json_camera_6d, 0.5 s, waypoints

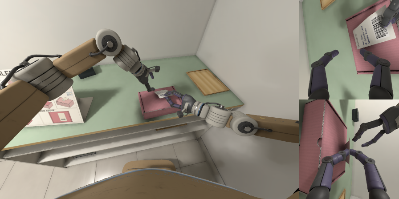R 90 -16 521, -70 -34 63, -9 -84 -54, 0, tips 0 -5 145, 0 6 146. L 17 -93 558, 42 21 88, 5 96 -26, 55, tips 0 36 146, 0 -36 147. Base. Head -2 51. Camera 524, 0 -63 -78
{"right": {"position": [0.090, -0.016, 0.521], "rotation": [-0.711, 0.431, -0.556, -0.085, -0.837, -0.540], "gripper": 0.000, "thumb": [0.000, -0.005, 0.145], "index": [0.000, 0.006, 0.146]}, "left": {"position": [0.017, -0.093, 0.558], "rotation": [0.905, -0.155, -0.395, 0.052, 0.964, -0.259], "gripper": 0.055, "thumb": [0.000, 0.036, 0.146], "index": [0.000, -0.036, 0.147]}, "base": [0.000, 0.000, 0.000], "head": [-0.031, 0.887]}

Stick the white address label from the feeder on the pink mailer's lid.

{"right": {"position": [0.088, -0.002, 0.539], "rotation": [-0.727, 0.290, -0.622, -0.165, -0.954, -0.252], "gripper": 0.000, "thumb": [0.000, 0.015, 0.132], "index": [0.000, -0.026, 0.125]}, "left": {"position": [0.039, -0.088, 0.564], "rotation": [0.907, -0.161, -0.389, 0.060, 0.964, -0.260], "gripper": 0.055, "thumb": [0.000, 0.036, 0.146], "index": [0.000, -0.036, 0.147]}, "base": [0.000, 0.000, 0.000], "head": [-0.032, 0.887]}
